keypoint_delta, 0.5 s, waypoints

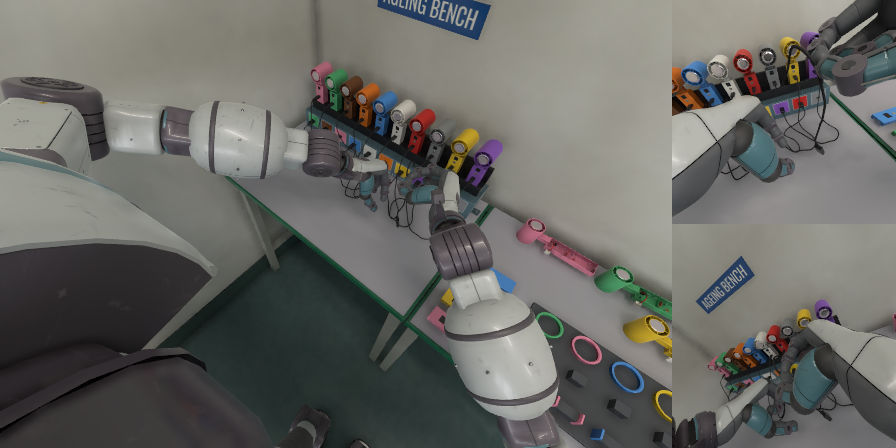R 169 507 477, -56 42 71, 78 0 62, 0, tips 25 47 133, 30 63 135, 9 56 78. L 118 635 516, 28 94 -20, -63 2 -77, 11, tips 21 -35 154, 23 -80 155, 9 -54 93. Base. Camera 743, 0 82 57, 100 0 0

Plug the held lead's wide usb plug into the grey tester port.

R500499501496502495503502501t501510495i500491494m500500500 L500500500497500497503500503t500500500i500500500m500500500 B500500500
